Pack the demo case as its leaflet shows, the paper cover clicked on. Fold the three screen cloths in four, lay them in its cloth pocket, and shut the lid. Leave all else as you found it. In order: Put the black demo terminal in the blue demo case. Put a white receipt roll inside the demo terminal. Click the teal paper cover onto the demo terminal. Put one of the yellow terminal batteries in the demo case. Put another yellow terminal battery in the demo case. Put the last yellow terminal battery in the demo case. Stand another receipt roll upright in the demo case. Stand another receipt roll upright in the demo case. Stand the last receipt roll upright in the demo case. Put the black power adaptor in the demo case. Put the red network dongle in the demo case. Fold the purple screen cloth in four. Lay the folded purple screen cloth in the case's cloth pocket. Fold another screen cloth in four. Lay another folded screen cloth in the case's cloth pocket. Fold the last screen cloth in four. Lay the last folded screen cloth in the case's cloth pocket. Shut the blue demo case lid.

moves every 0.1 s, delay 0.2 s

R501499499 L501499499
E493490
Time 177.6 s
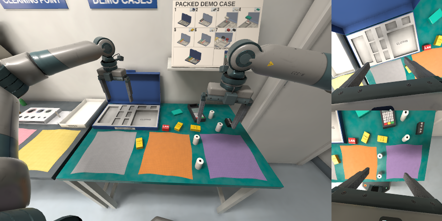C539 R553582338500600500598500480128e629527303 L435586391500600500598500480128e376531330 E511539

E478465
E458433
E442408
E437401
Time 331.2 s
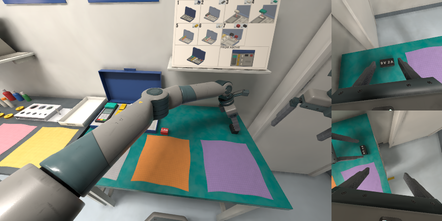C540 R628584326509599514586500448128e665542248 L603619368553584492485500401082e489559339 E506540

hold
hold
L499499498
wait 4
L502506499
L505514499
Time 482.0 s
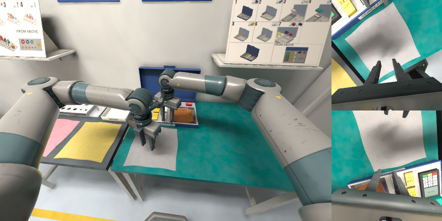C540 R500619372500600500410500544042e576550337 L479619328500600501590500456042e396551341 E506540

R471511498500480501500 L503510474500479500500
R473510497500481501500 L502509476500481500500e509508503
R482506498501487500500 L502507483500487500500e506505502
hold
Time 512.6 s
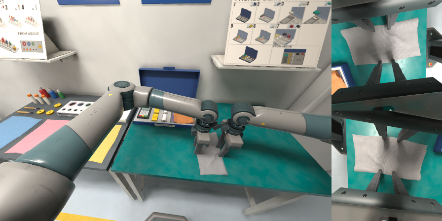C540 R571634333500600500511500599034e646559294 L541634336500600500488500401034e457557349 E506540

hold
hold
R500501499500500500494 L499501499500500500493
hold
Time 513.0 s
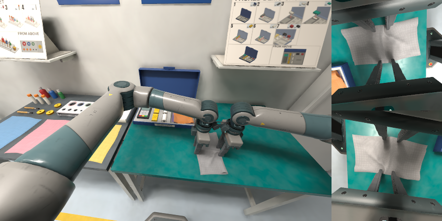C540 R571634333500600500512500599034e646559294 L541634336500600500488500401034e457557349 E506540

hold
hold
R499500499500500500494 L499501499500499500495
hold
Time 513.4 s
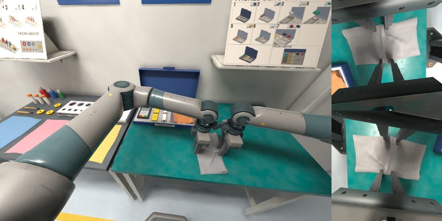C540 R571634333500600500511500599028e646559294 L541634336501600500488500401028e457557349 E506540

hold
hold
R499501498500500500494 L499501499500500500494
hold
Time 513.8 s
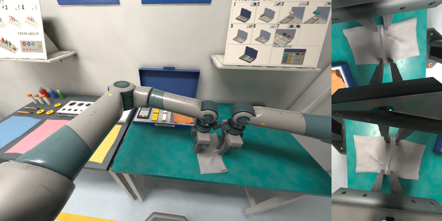C540 R571634333500600500512500599022e646559294 L541634336501600500489500401023e457557349 E506540

hold
hold
R500501499499500499495 L499501499500500500494
hold
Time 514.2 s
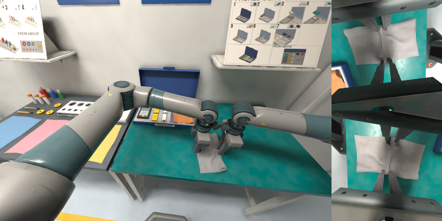C540 R571634333500600501512499599017e646560293 L541634336501600500489500401018e457557349 E506540

hold
hold
R499501498500500500494 L499501499500500500494
R499501498500500500494 L499501499500500500494
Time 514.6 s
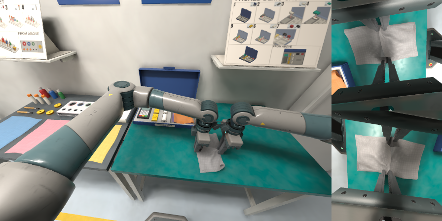C540 R571634333500600500512500599012e646559294 L541634336501600500489500401012e457557349 E506540

L499501499500500500495
hold
hold
hold
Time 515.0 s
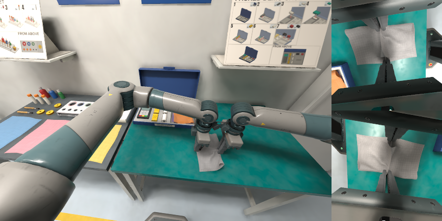C540 R571634333500600500512500599007e646560294 L541634336501600500489500401002e457557349 E506540

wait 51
R499497498 L499497499
R499493498 L499493499
R499490499 L499490500
R499488499 L499488500
R499485499500500500495 L499485499
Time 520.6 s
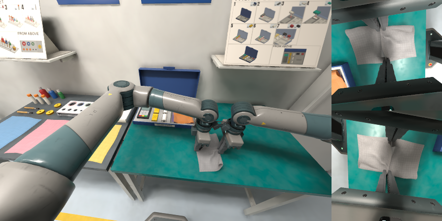C540 R571632332500600500512500599003e646559293 L541632336501600500489500401002e457556349 E506540

R499482499 L499482499
R499480499 L499480499
R499480499 L499480499
R499480499 L499480499
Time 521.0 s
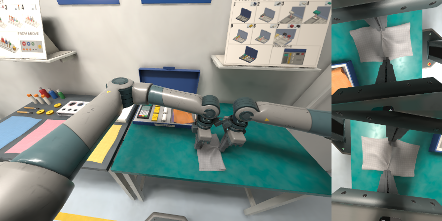C540 R571627332500600500512500599002e646556293 L541627336501600500489500401002e457553350 E506540

R499480499 L499480499
R499480499 L499480499e500487500
R499480499 L499480499e501486499
R499480500 L498480499
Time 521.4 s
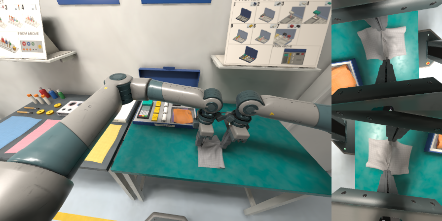C540 R571620332500600500512500599002e646553293 L541620336501600500489500401002e457549350 E506540

R498480500 L498481500
R498478501e497486503 L498478501
R497479500 L497478501
R496479501 L496479500
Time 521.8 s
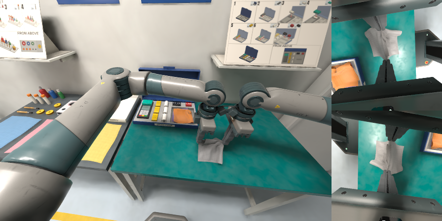C540 R571612332500600500511500599002e646548294 L541612336501600500489500401002e456543349 E506540

R495479501 L495480501
R494480503 L493481503
R491483504 L491483504
R487486507 L487486507
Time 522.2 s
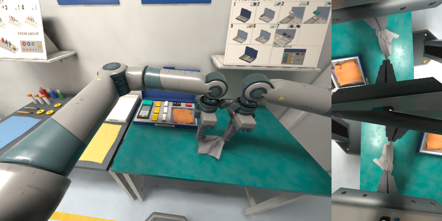C540 R570605333500600500511500599002e645544295 L539605337501600500489500401002e455539349 E506540

R484489509 L484489509
R481492511 L480492511
R478494513 L478494513
R477495514 L477495514
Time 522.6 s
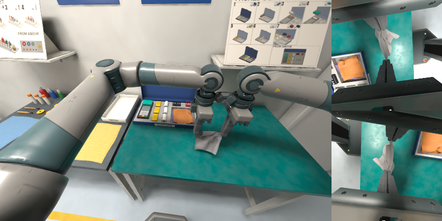C540 R565601337500600500511500599002e641542300 L534601340501600500489500401002e449537350 E506540

R476496514 L476496514500500501500
R476496514 L476496514
R476496514 L476496514
R476495514 L476496514
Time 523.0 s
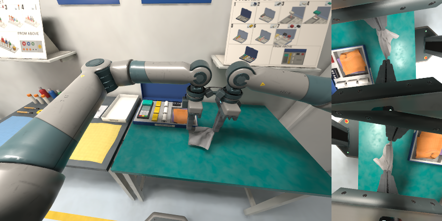C540 R556600342500600500511500599002e633541308 L526600345500600500489500401002e441537350 E506540

R476495514 L476496514e478499499
R476496514 L476496514e476497498
R476496514 L476496514
R476496514 L476496514
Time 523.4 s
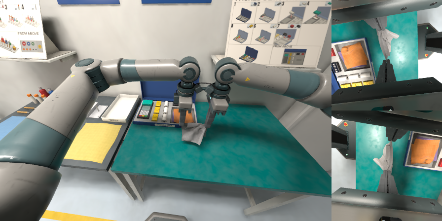C540 R548598347500600500512500599002e626540315 L518598351500600500489500401002e433536349 E506540

R478496514 L478496514
R485497509 L485497509
hold
hold
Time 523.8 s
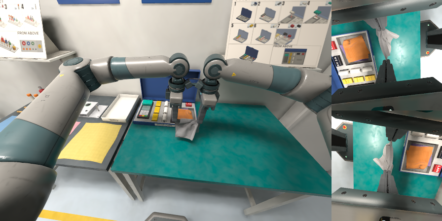C540 R541597352500600500511500599002e618539320 L510597356500600500489500401002e426536348 E506540

R500499499
hold
hold
hold
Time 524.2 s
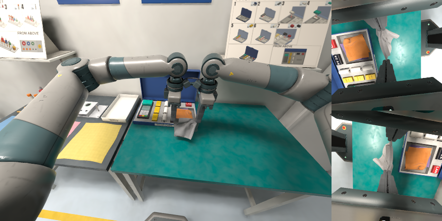C540 R540597353500600500512500599002e618539320 L510597356500600500489500401002e426536348 E506540

hold
hold
hold
L499499499
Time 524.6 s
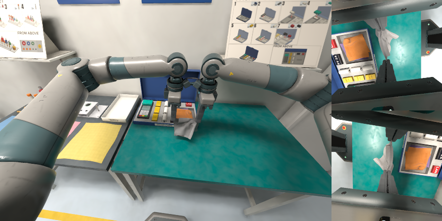C540 R540597353500600500512500599002e618539320 L510597356500600500489500401002e426536348 E506540

hold
hold
hold
hold
